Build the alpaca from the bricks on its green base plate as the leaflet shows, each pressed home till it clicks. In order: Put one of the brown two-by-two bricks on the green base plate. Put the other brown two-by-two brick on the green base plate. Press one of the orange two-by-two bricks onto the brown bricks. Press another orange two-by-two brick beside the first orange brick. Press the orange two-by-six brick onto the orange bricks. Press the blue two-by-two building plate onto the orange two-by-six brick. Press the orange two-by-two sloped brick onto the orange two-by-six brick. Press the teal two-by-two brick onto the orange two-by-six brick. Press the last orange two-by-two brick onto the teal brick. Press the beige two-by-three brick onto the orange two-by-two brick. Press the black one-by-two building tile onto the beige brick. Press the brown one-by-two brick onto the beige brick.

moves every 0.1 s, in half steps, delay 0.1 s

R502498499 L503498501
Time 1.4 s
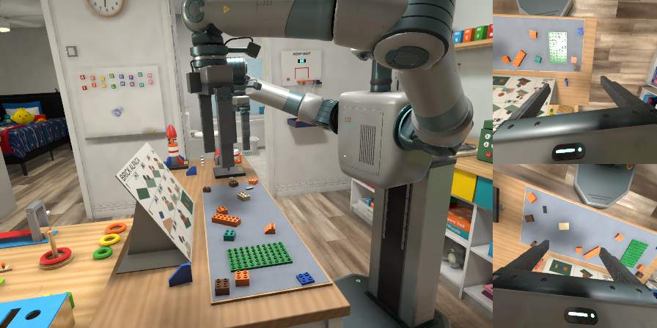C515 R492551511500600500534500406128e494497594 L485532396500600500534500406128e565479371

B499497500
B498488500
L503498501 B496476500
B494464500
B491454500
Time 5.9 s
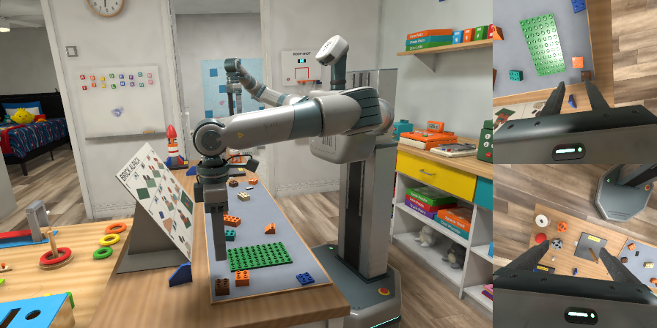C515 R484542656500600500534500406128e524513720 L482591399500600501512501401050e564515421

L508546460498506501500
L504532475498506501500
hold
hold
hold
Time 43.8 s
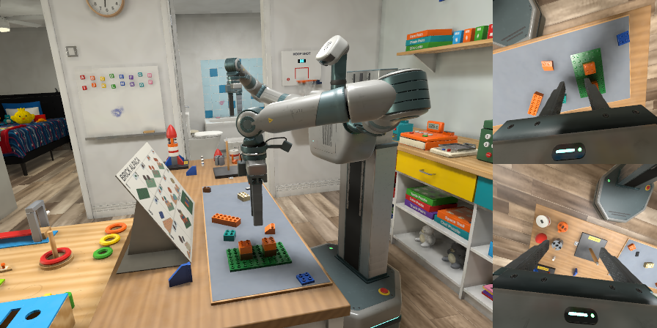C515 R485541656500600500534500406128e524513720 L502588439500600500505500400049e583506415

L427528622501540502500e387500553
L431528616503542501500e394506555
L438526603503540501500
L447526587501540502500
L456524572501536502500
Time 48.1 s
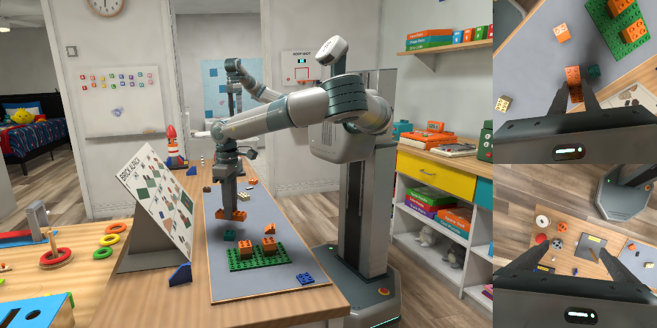C515 R485541656500600500534500406128e524513720 L484597464500600500466500406030e558508426

L566474364500456500500
L562478370500458500500
L559480379499458498500e578506468
L550488397499462498500e560504478
L542494416497466499500e547502484
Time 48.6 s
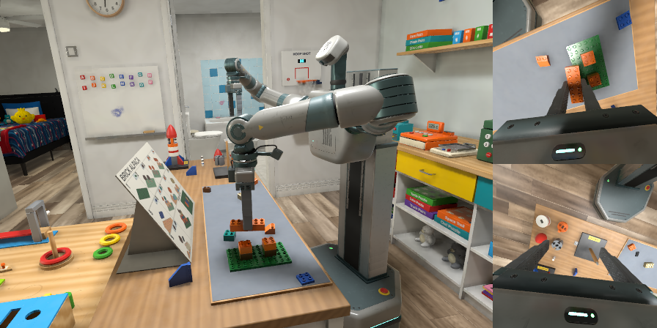C515 R485541656500600500534500406128e524513720 L499591433500600501501501400030e579509416

L530506444497476499500
L518514465498484501500
L508514485500492500500
L504508494500496500500
hold
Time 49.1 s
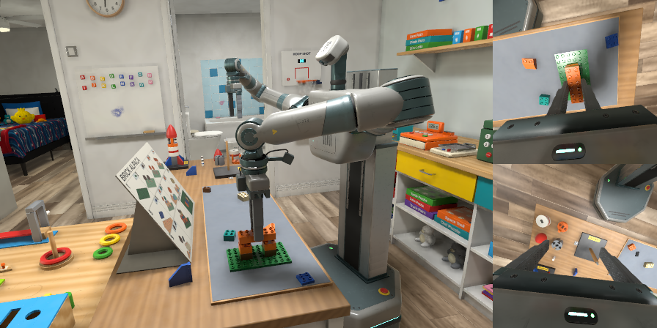C515 R485541656500600500534500406128e524513720 L503593423500600500516500401030e587510413

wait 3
L501498502
hold
hold
L501502502
L500506500
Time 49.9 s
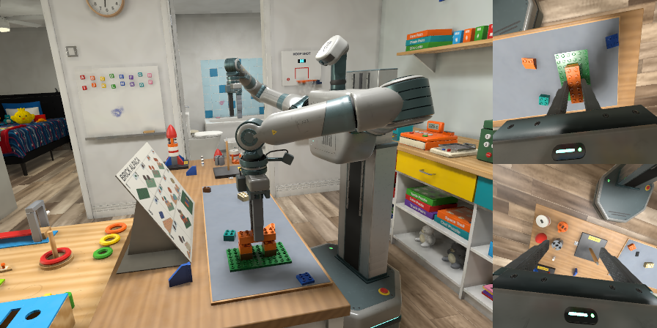C515 R485541656500600500534500406128e524513720 L503593423500600500516500401030e587510413

L500508500
L498506501
L501502504
hold
L505500503
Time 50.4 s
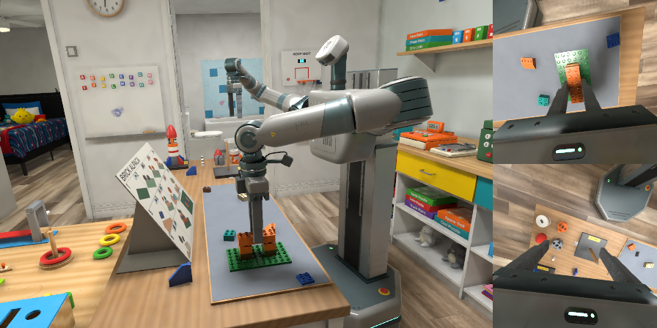C515 R485541656500600500534500406128e524513720 L503594424500600500516500401030e586511413

L506500500
L506500498
L503502497
L501504497
L499510498
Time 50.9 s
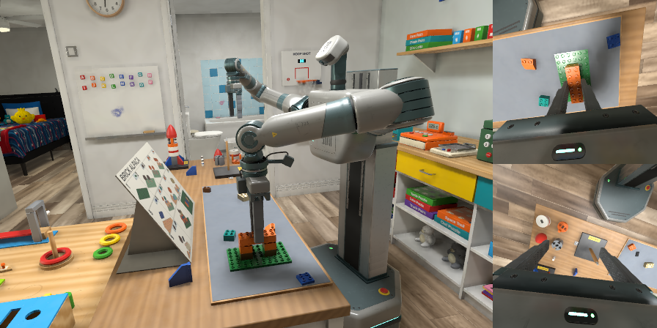C515 R485541656500600500534500406128e524513720 L503595424500600500516500401030e586511413

L499518498
L500524500
L499526498
hold
hold
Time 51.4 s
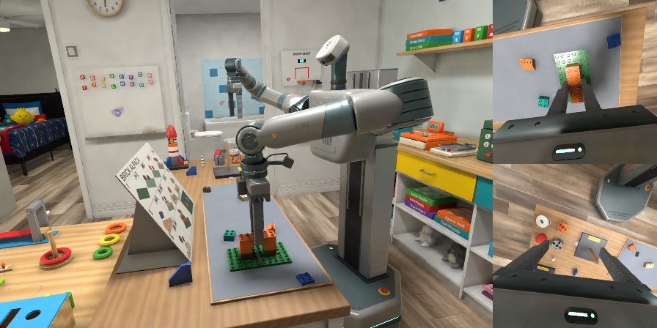C515 R485541656500600500534500406128e524513720 L503595424500600500516500401030e586512413

hold
L502510499
L503502501
L503500501
L503500501500500500519
hold
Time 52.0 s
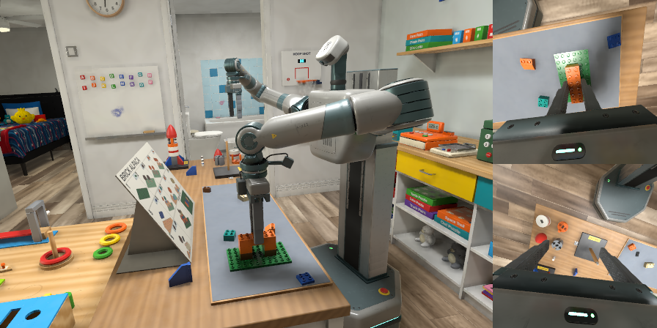C515 R484541656500600500534500406128e523513720 L503595424500600500516500401033e586512413

hold
hold
hold
hold
L500476500
L503454497e506476504
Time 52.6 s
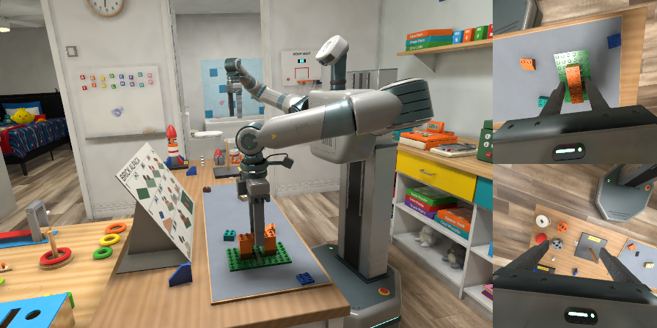C515 R485541656500600500534500406128e524513720 L503596424500600500516500401049e586512413

L516426486
L536420469500498500500
L565456442500496500500
L585508419500494500500
L596550409500494500500
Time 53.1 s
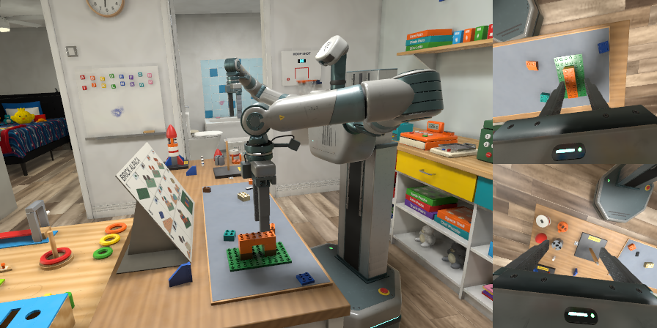C515 R485541656500600500534500406128e524513720 L508583419500600500517500401049e593508412

L591564413500494500500e580544482
L577560428500494500500
L563552443500494500500
L544542460500494500500
L531534473e520528496
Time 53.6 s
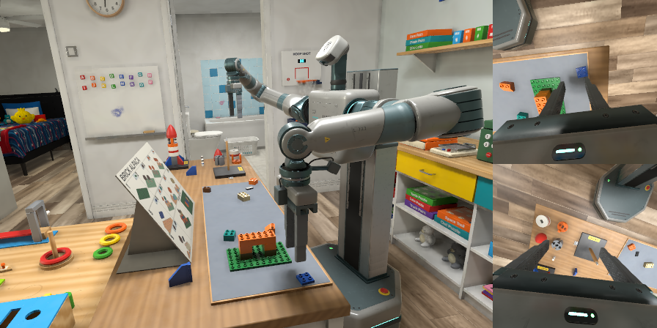C515 R485541656500600500534500406128e524513720 L526595402500600501521501402049e611517408

L516520486498496501500e509522497
hold
hold
hold
L502518499500490500500
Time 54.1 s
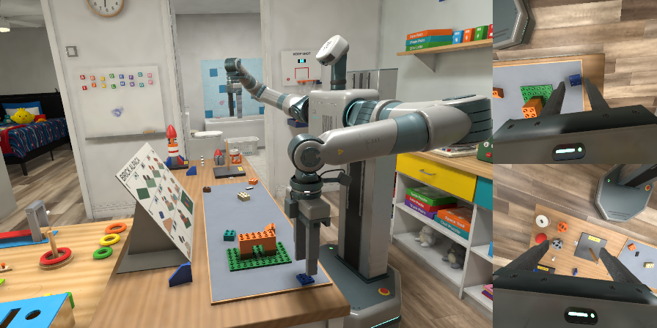C515 R485541656500600500534500406128e524513720 L530600398499600500524500403049e614521408

L502536499500480500500
L502546499
L502538499500490500500
L502526499
L502514499
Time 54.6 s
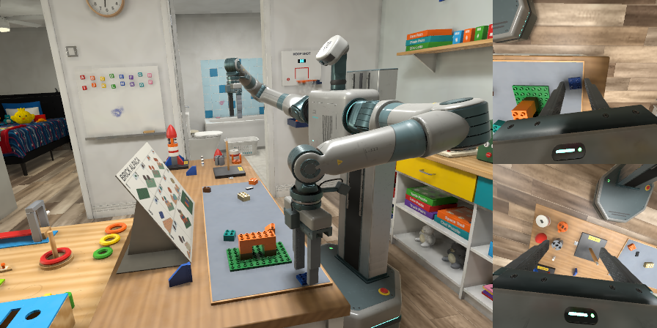C515 R485541656500600500534500406128e524513720 L530606398500600500533500405049e613523407

hold
hold
L501498502
L501498502500500500460
L501498502500500500460
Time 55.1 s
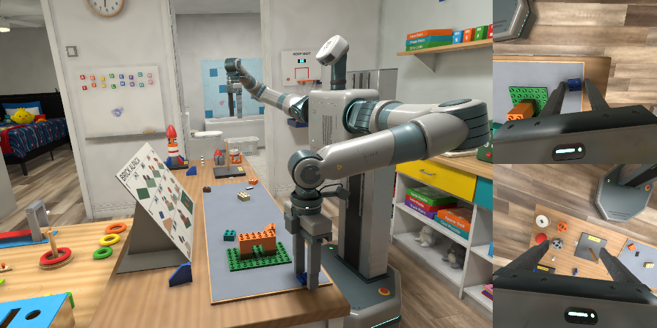C515 R485541656500600500534500406128e524513720 L530608398500600500533500406049e613523407

L501498502500500500462
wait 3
L502498499
hold
hold
L499480503
L494458508500502500500
L477434525500506500500
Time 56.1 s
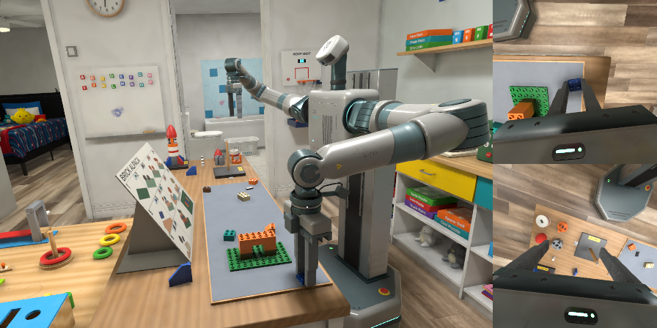C515 R485541656500600500534500406128e524513720 L530607398500600500533500406031e613523407

L458422544500510500500
L434420566500512500500e436456509
L420428582500512500500e420448514
L413440586500512500500e409452518
L418454582500512500500
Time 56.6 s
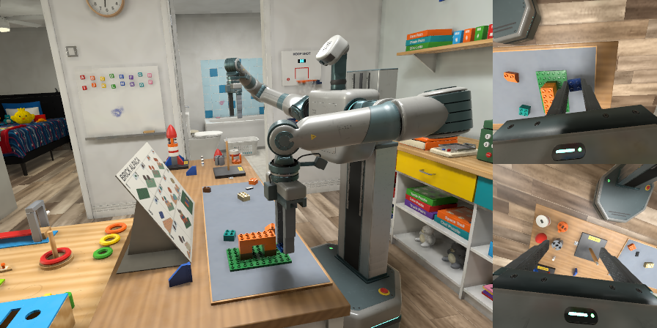C515 R485541656500600500534500406128e524513720 L518592410500600500526500403031e605516409

L427472573500512500500
L442490560500512500500
L461510541500510500500
L479520524503508501500
L491518509
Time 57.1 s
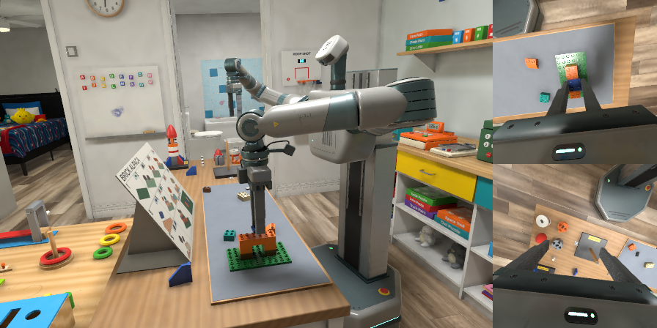C515 R484541656500600500534500406128e524513720 L504588423501600499518499402031e588511412

L497508503501502502500
hold
hold
hold
L504502499
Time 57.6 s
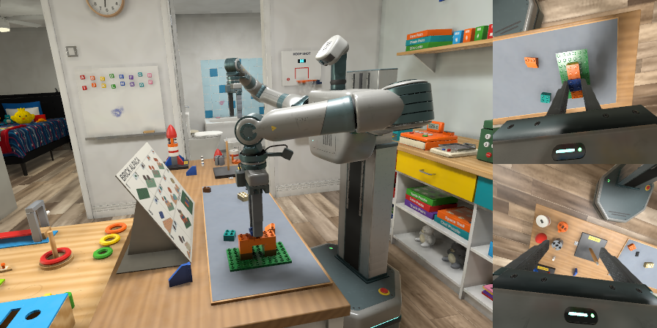C515 R485541656500600500534500406128e524513720 L503590424500600500516500401031e587512413

L506506498
L506508500
hold
L501502504
hold
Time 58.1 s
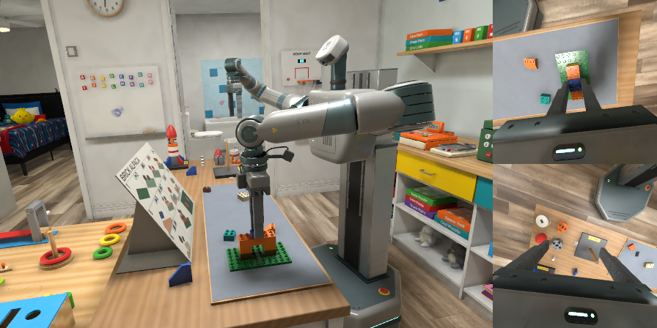C515 R485541656500600500534500406128e524513720 L503591424500600500516500401031e587513412

L498500501
L497500499
L499500496
L503500497
L506504498
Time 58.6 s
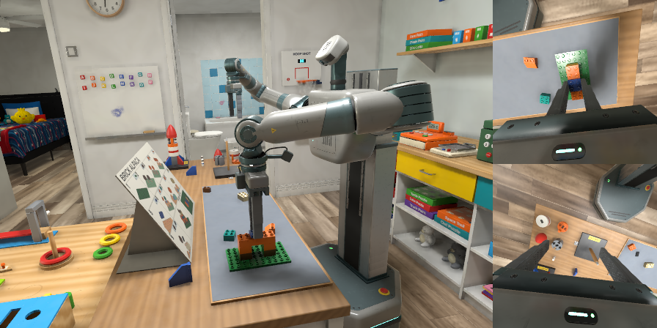C515 R485541656500600500534500406128e524513720 L503592424500600500516500401031e587513413

L504508501
L504514501
L503518501
hold
hold
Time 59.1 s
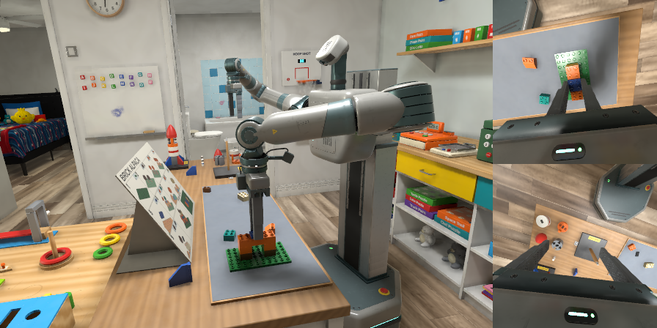C515 R485541656500600500534500406128e524513720 L503592424499600500516500401031e587513412

hold
L503506501e494498502
L503502501e499492503
L503500501e499492503
L503500501500500500519e496498501
hold
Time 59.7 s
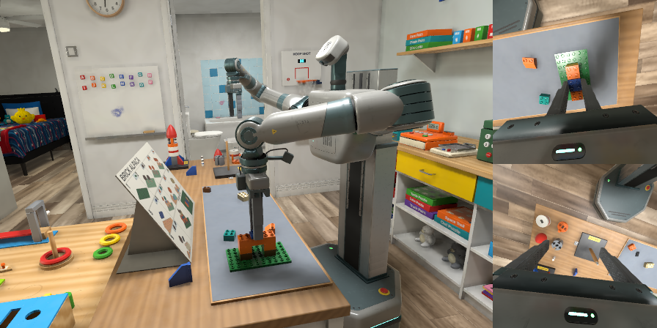C515 R485541656500600500534500406128e524513720 L503592424500600500516500401031e587512413

hold
hold
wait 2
L502480499
L504460505500502500500
L510446528500506500500
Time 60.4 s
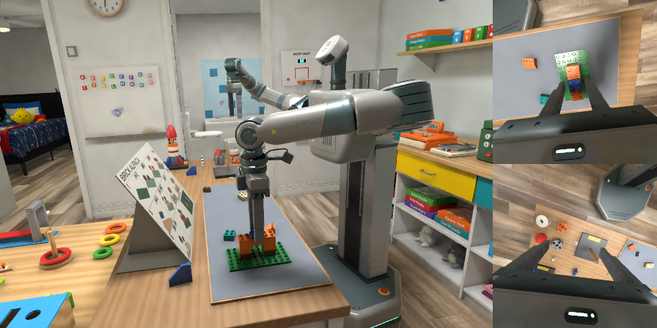C515 R485541656500600500534500406128e524513720 L503593424500600500516500401050e587512413

L520452559500510500500
L530484591500512500500
L539522609500514500500e498500501
L539548611502516499500e492506501
L535556604502518499500e480506504
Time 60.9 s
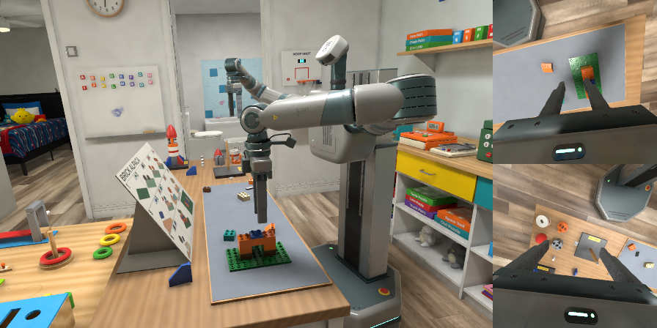C515 R485541656500600500534500406128e524513720 L507586437500600499510499400050e589509413

L529552587502516499500
L525546570502516499500
L518538549502514499500
L513530532502512499500
L508520516
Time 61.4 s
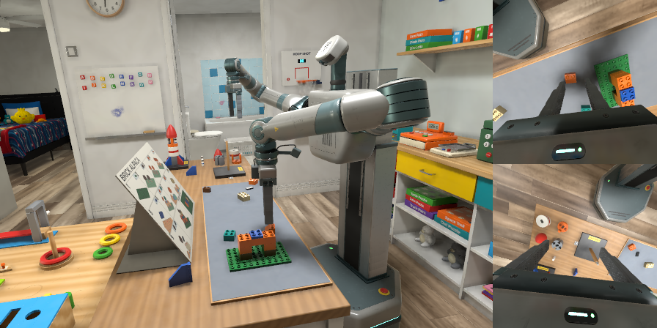C515 R484541656500600500534500406128e524513720 L513596454500600499498499400050e585511413

hold
hold
L503498501
hold
L502500499
L502514499500502500500
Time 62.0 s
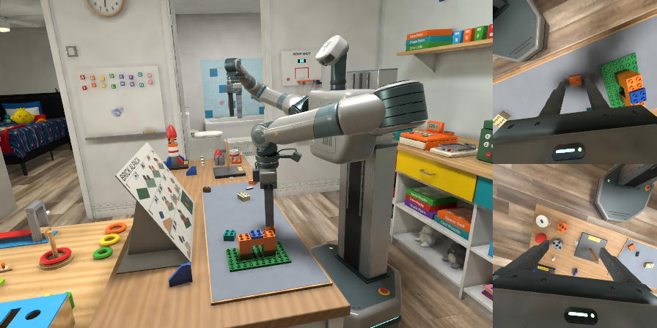C515 R485541656500600500534500406128e524513720 L514600457500600500494500400050e584512413

L502530499
L504536499
L502532499
L502520499
L502510499
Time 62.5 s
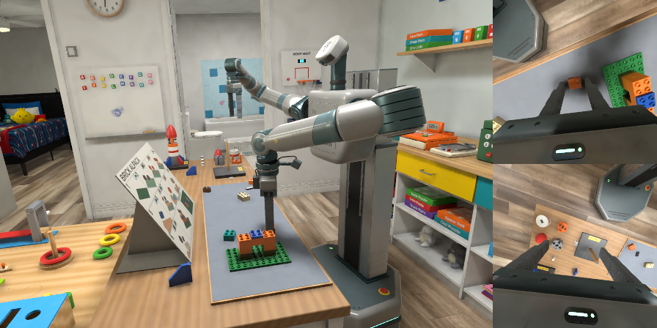C515 R485541656500600500534500406128e524513720 L514606457500600500493500400050e583515413

hold
hold
L502498499501500502460
L502498499501500502460
L502498499500500500460
L502498499500500500490
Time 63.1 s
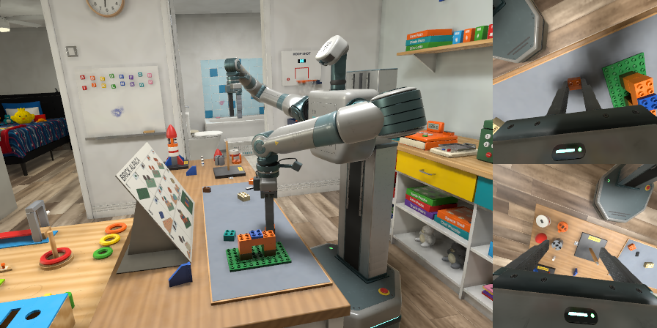C515 R485541656500600500534500406128e524513720 L514607457500600500493500400030e583516413

L501500502500500500490
L501500502500500500490
hold
L502498499
hold
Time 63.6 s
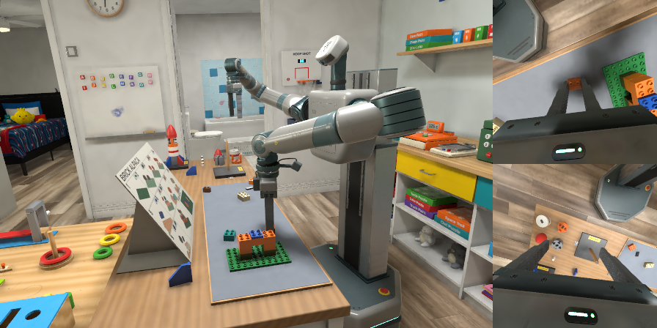C515 R485541656500600500534500406128e524513720 L514607457500600500493500400030e583516413

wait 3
L502494499500504500500
L502486499500510500500
L501478497500528500500
L501472497500544500500e504486501
L502468493500562500500e508486499
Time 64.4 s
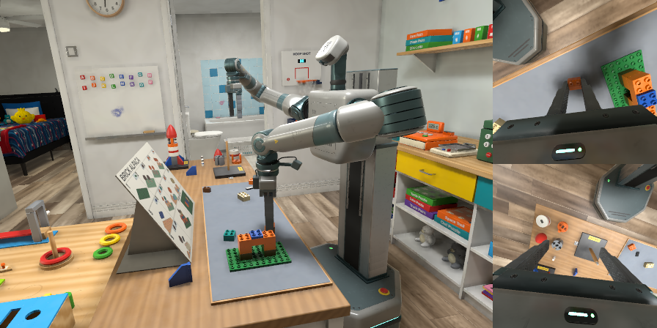C515 R485541656500600500534500406128e524513720 L514605457500600500487500401030e583515413

L502464487500572500500e512488498
L501462477500582500500e516488497
L501460470500588500500
L497460461498594501500
L496460455498598501500
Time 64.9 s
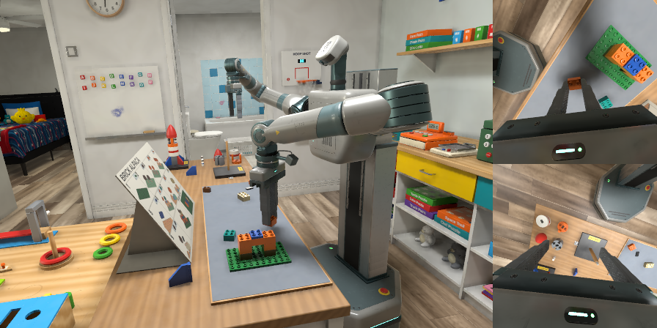C515 R485541656500600500534500406128e524513720 L514598454500600500438500422030e586513413

L496464449498602501500e520498496
L497466446500606500500e520498496
L498470444500608500500e520498496
L497474446500608500500e516500497
L497478448500608500500
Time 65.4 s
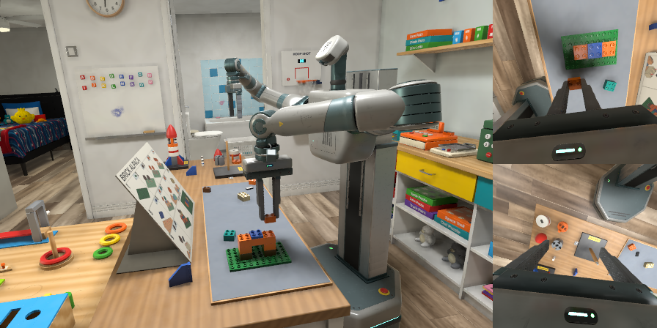C515 R485541656500600500534500406128e524513720 L513590443500600500401500487030e591512412

L497480453498606501500
L497482454498604501500
L499484458498600501500e509502497
L499488460500596500500e504500499
L499492465500590500500
